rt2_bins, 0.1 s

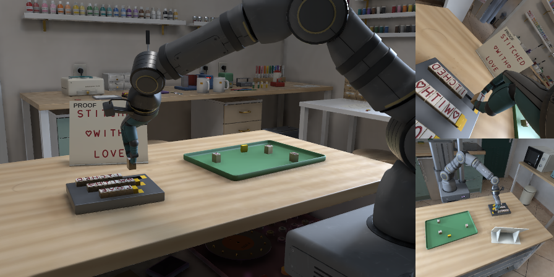R 522 313 67, -1 0 -100, 99 -14 -1, 8, tips 13 25 104, 13 52 105, 5 38 53. Base. Camera -278 638 307, 82 -53 -22, -54 -84 1

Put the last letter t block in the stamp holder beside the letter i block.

0 128 129 128 128 128 128 255 128 128 128 128 128 128 128 128 128 128 128 128
